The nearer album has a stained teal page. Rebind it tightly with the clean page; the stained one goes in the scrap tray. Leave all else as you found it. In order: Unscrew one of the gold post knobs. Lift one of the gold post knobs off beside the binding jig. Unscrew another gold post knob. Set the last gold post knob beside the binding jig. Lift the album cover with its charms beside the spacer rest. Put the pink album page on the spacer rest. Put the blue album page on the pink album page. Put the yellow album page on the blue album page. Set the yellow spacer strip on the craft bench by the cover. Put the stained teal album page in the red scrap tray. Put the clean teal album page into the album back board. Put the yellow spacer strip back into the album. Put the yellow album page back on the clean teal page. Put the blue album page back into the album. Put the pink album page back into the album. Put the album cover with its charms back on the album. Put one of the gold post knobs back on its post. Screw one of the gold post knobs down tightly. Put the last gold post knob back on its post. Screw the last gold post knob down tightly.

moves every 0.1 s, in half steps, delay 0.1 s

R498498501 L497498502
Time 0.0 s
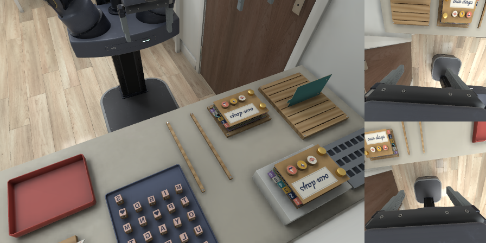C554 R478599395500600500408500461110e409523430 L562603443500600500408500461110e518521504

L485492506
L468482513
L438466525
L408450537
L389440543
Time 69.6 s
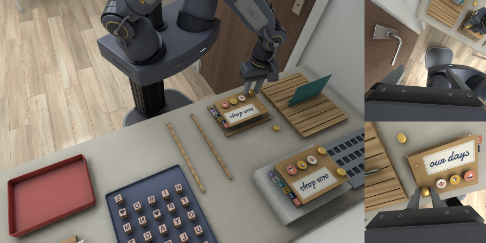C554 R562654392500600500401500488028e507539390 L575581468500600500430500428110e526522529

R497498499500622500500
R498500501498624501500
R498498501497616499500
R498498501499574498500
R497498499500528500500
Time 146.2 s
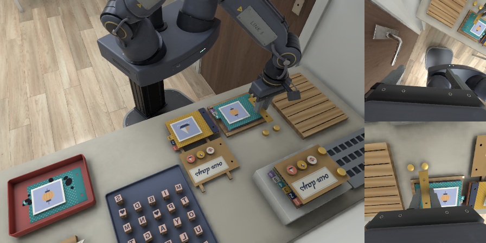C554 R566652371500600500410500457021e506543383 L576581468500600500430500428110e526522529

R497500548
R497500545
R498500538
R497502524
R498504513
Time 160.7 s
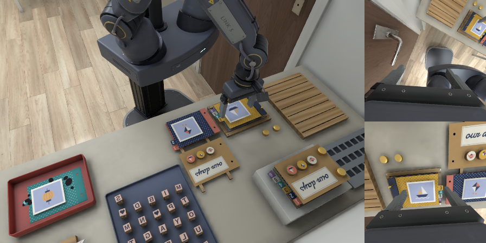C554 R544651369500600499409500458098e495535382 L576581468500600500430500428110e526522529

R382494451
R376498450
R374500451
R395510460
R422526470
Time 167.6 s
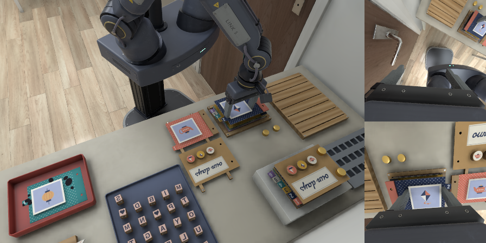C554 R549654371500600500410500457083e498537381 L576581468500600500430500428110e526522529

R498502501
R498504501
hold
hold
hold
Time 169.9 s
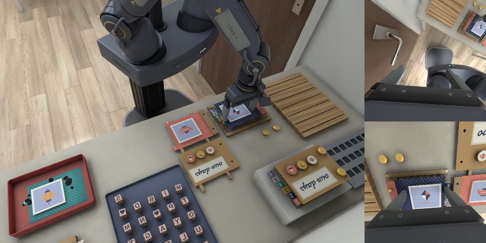C554 R549658371500600500410500457098e500539381 L576581468500600500430500428110e526522529

R492478498
R483464494
R456462483
R421476468
R392490457
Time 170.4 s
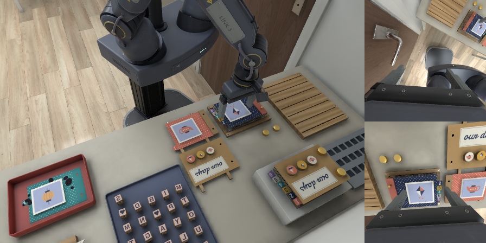C554 R543651368500600500410500457098e494535381 L576581468500600500430500428110e526522529

R377498452
R374500451
R380500452
R403512462500500500500
R430534473
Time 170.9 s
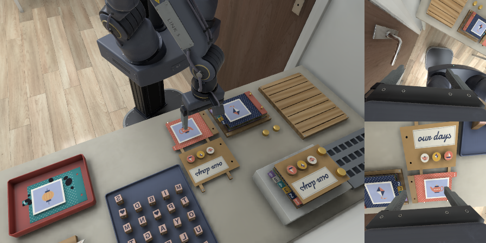C554 R511651355500600500410500457098e471528376 L575581468500600500430500428110e527522529

R463546486
R484546495
R496532500
hold
hold
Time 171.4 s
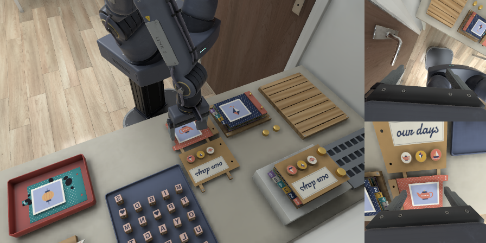C554 R506661353500600500410500457098e474532372 L576581468500600500430500428110e527522529

R500498500
hold
R501504502
R504512503
R504516503
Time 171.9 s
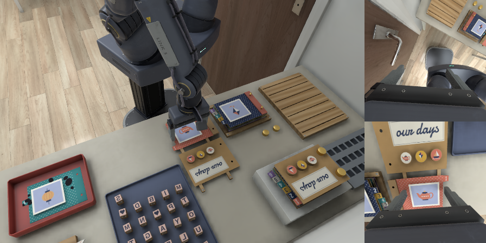C554 R506661353500600500410500457098e475533371 L575581468500600500430500428110e527522529

R501514502
R499508503
R498504501
hold
hold
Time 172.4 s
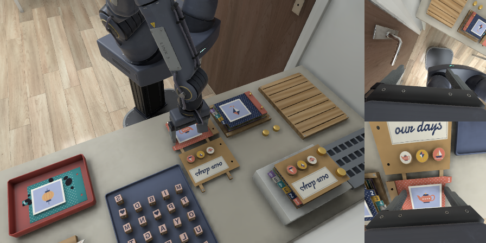C554 R507664354500600500410500457098e477535370 L575581468500600500430500428110e526522529

hold
R499498503500500500479
hold
hold
hold
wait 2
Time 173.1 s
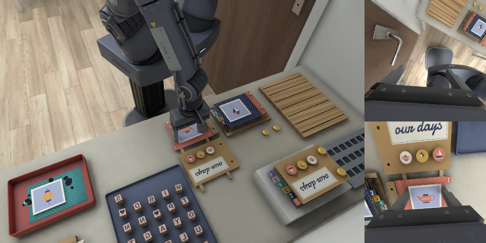C554 R507664354500600500410500457083e477535370 L575581468500600500430500428110e527522529

hold
R498496501
R498494501500500500490
R498490501
R498478501
R498458501
R506444503
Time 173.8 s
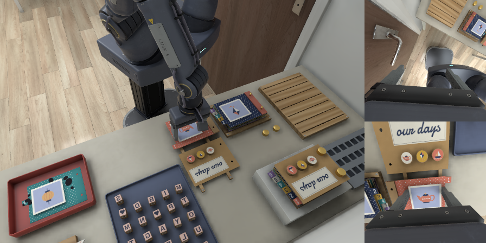C554 R507659353500600500410500457083e474532372 L575581468500600500430500428110e526522529

R519442510
R545454519
R574474530
R597492540
R607500544e568518508
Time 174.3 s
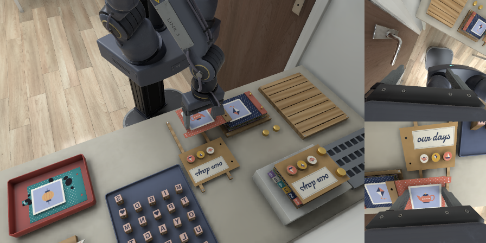C554 R521650359500600500410500457083e477529378 L575581468500600500430500428110e527522529

R604498543e565520510
R589498537499502498500e557518512
R564500529
R543504520
R522504511
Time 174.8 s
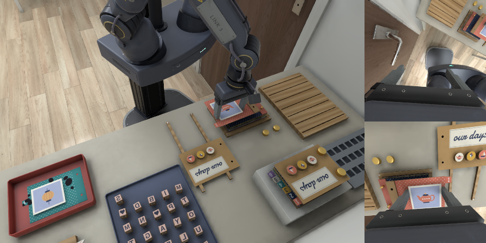C554 R541650367500600500409499458083e489533380 L576581468500600500430500428110e526522529

hold
hold
hold
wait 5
R509498504
R519500510
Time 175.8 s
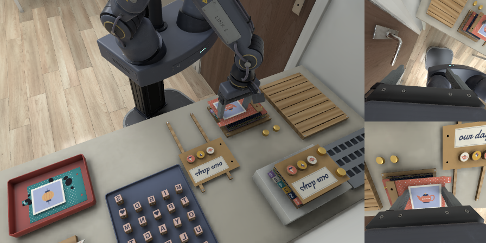C554 R543651368500600500409500458083e492534381 L576581468500600500430500428110e526522529

R527500515
R526500513
R517502511
R508504507
R502506503
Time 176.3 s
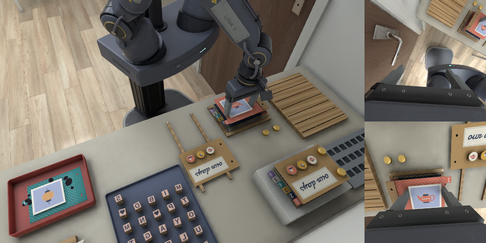C554 R548651370500600500409500458083e496535382 L576581468500600500430500428110e526522529

R500506500
R497506499
R497508499
R498508501
R498506501
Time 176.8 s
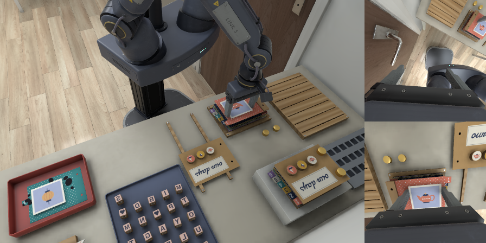C554 R549653371500600500409500458083e497536382 L576581468500600500430500428110e526522529

R498504501
R498504501
hold
hold
R498500501
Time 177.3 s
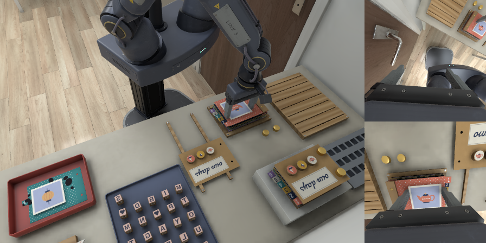C554 R549655371500600500409500458083e498537382 L575581468500600500430500428110e526522529

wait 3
R498504501
R498508501
R497508499
hold
hold
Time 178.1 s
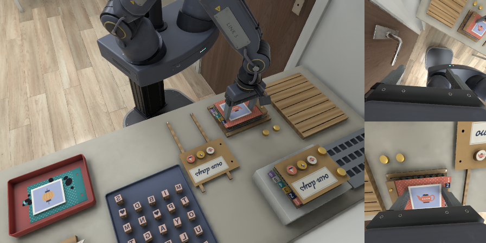C554 R549657371500600500409500458083e499538381 L576581468500600500430500428110e526522529

hold
R498498501500500500515
hold
hold
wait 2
R500496500
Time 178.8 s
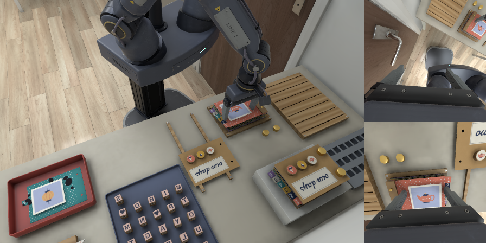C554 R549656371500600500409500458098e499538381 L576581468500600500430500428110e526522529

R500494500
R498490501
R495486498499502498500
R487476489500512500500
R475468471500524500500
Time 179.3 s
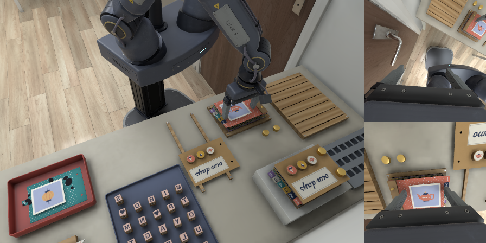C554 R549654370500600500409500459098e498537381 L576581468500600500430500428110e526522529

R453474439500550500500
R432490414500572500500
R419498396500584500500
R419500396500586500500
R428504407500576500500
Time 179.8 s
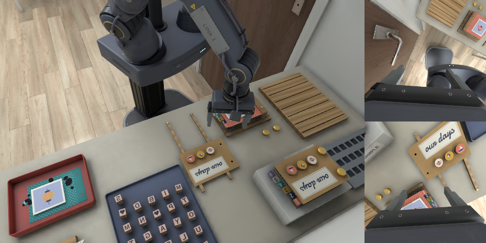C554 R534650351500600500401500512098e489534379 L575581468500600500430500428110e526522529

R443512426500560500500
R464524456500538500500
R481530478500518500500
R494520497
R498506501498500501500
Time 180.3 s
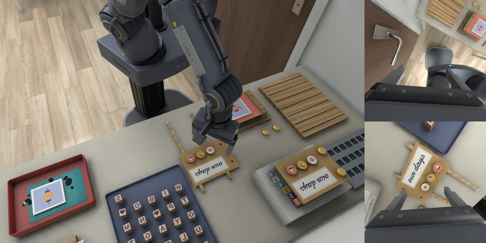C554 R524655338500600501413500549098e487536373 L575581468500600500430500428110e526522529

hold
hold
R498504501499500498460
R498510501499500498460
R498516501500500500460
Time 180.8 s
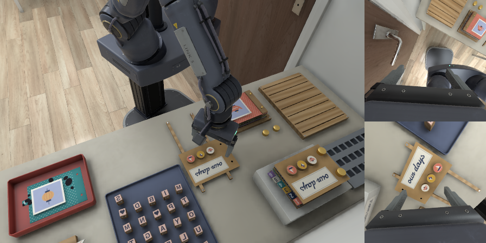C554 R523656338500600500413500549098e488537373 L575581468500600500430500428110e526522529

R500520500
R500524500500500500460
R498524501500500500466
R498518501
R498514501
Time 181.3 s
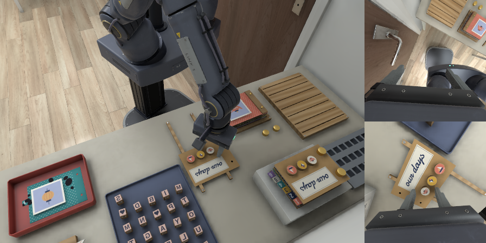C554 R523663338500600500413500549038e490541370 L575581468500600500430500428110e526522529

hold
hold
hold
R498498501500500500480
hold
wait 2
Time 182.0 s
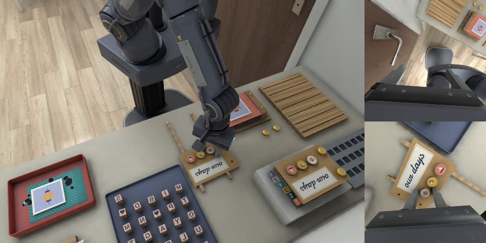C554 R523664338500600500413500549038e491541370 L575581468500600500430500428110e526522529

hold
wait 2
R498496501
R498494501500500500490
R500490500
R501478502
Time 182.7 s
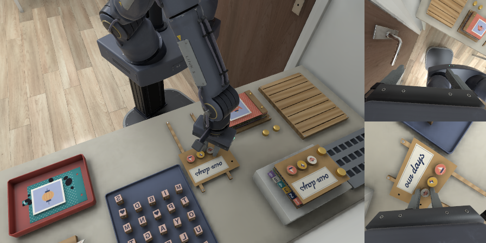C554 R523663338500600500413500549025e491541370 L575581468500600500430500428110e526522529

R499458503
R502444508
R507440517
R520456539
R533474568e505480534
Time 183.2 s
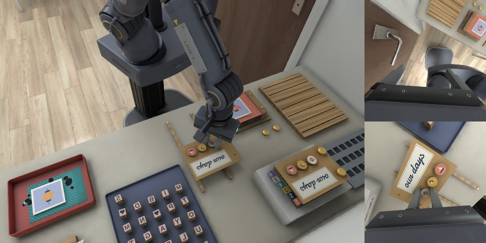C554 R524653339500600500413500549024e487535375 L575581468500600500430500428110e526522529

R547490593
R553498603
R556500609
R556500609
R551498600
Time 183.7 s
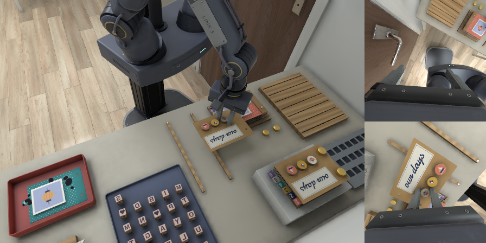C554 R536650361499600500413500549024e492531386 L575581468500600500430500428110e526522529

R542498584500502500500
R532500562
R521504541
R510504522
hold
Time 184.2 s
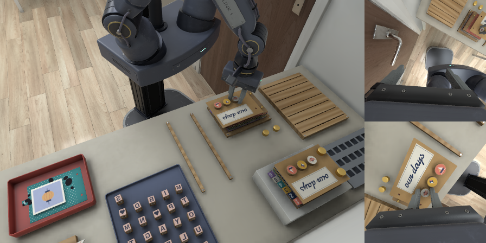C554 R547650381499600500413500550024e500531397 L576581468500600500430500428110e527522529

hold
hold
hold
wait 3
R507498505
R519498510
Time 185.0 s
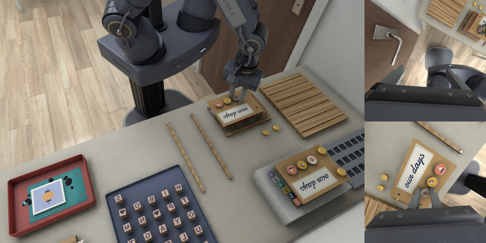C554 R547651381499600500413500550024e500531397 L576581468500600500430500428110e526522529

R527500515
R527500515
R517502511
R507504505
R501506502
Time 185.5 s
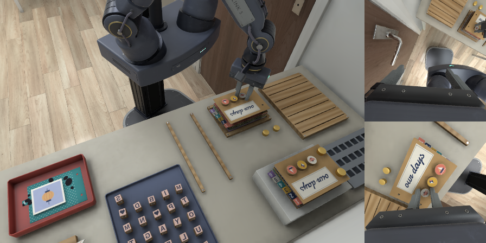C554 R553651384499600500413500550024e504533399 L576581468500600500430500428110e526522529

R500506500
R497506499
R497506499
hold
hold
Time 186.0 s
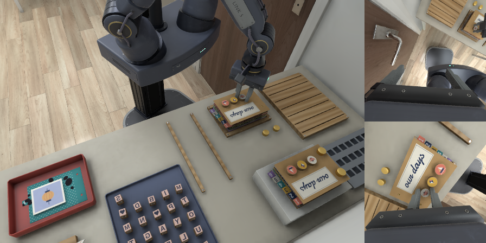C554 R553653384499600500413500550024e505534399 L576581468500600500430500428110e526522529

hold
R498502501
R498506501
R498508501
R498506501
hold
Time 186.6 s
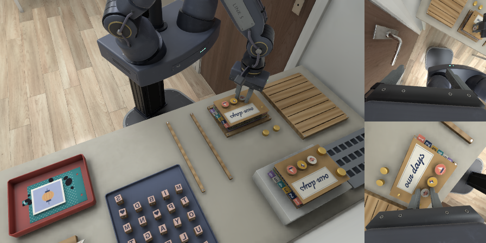C554 R553654384499600500413500550024e506535399 L576581468500600500430500428110e526522529

hold
hold
R497498499500500500513
hold
hold
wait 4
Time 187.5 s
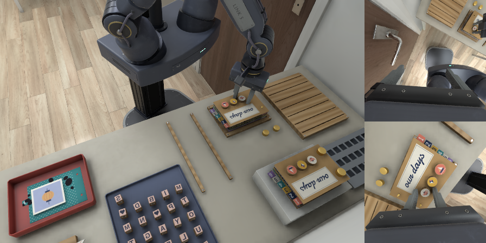C554 R553655384499600500413500550037e506535399 L576581468500600500430500428110e526522529

R498496501
R498492501
R498488501
R502482495500492500500
R507476487500476500500
R514478476500452500500
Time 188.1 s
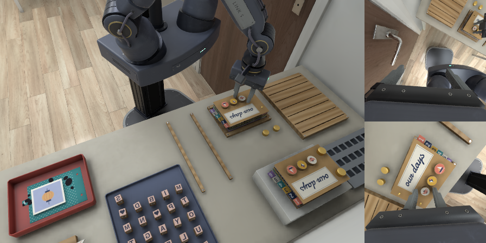C554 R554652384499600500411499546037e504534398 L576581468500600500430500428110e526522529

R522486465502424499500
R528492455502402499500
R530496451502394499500
R532498450500390500500
R534500449500390500500
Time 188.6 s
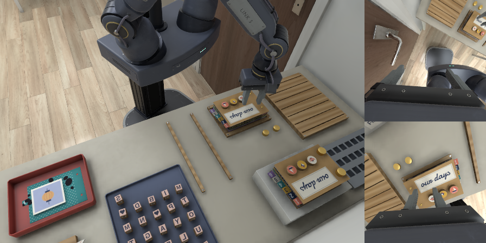C554 R560649375500600500401500483037e503538387 L576581468500600500430500428110e526522529

R532500450499390498500
R533498448501388497500
R530502451502394499500
R529508457500406500500
R523524467500424500500
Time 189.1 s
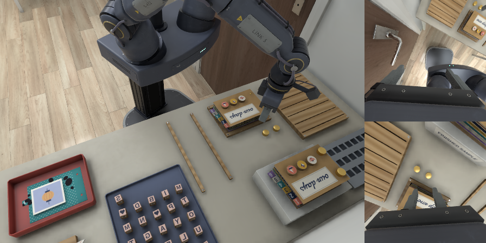C554 R568649362500600501457501410037e504548374 L575581468500600500430500428110e526522529

R513542479499450498500
R505552488499470498500
R501546497
R500530500
R498514501
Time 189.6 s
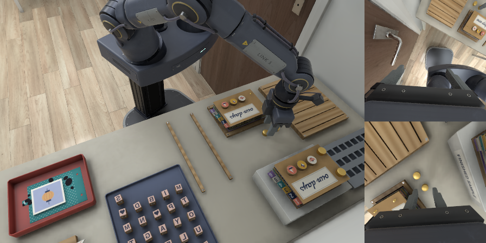C554 R572660357500600500498500400037e508558368 L576581468500600500430500428110e526522529

hold
hold
hold
R497510502
R497520502e504516491
R497522502
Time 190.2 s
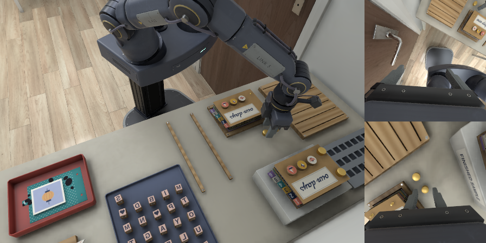C554 R572662357500600500498500400037e508559368 L575581468500600500430500428110e526522529

R498514501500500500500
R498506501
hold
hold
R498498501500500500477
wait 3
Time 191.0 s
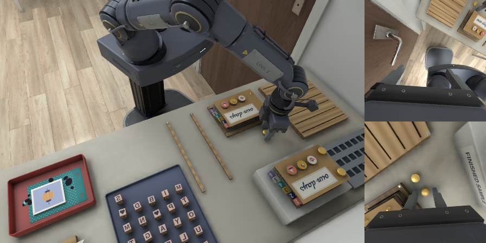C554 R572666357500600500498500400037e509561367 L576581468500600500430500428110e526522529

hold
hold
hold
R498496501
R500492500500500500492
R500488500
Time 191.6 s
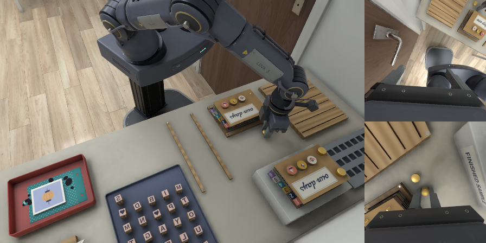C554 R572666357500600500498500400020e509561367 L576581468500600500430500428110e526522529

R498484501
R497464499
R497442502500498500500
R497432506500488500500
R492438514500472500500
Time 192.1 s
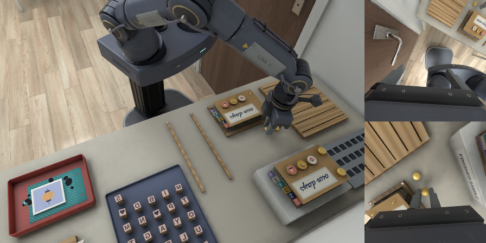C554 R572657357500600500499500400020e505555368 L576581468500600500430500428110e526522529

R489458525500444500500
R485476538500418500500
R482490546500402500500
R481496549500396500500
R480498550501392502500
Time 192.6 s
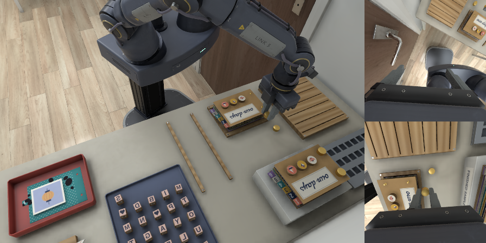C554 R569649365500600500558500418020e500551368 L576581468500600500430500428110e526522529

R480500550501392502500
R480498550502392499500
R480498550502394499500e487506484
R480498550500394500500e490508485
R480500550500392500500
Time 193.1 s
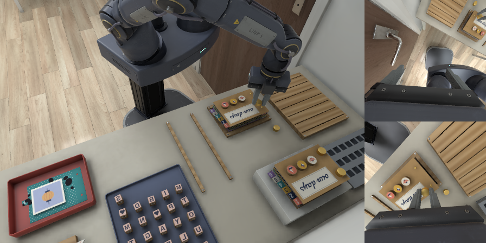C554 R564649377500600500600500491020e498551365 L576581468500600500430500428110e526522529

R480500550500392500500
R480498550500394500500
R481498545500404500500
R485500538500418500500
R489506526503442501500
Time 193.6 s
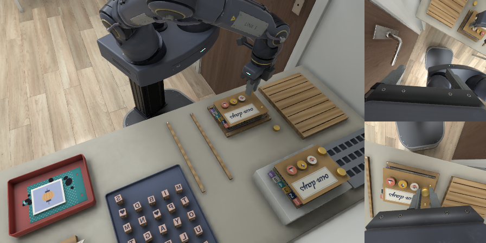C554 R560649390500600499562500579020e496553363 L576581468500600500430500428110e526522529

R494510517503464501500
R496508509500484500500
R497504504
hold
R497498499500500500500
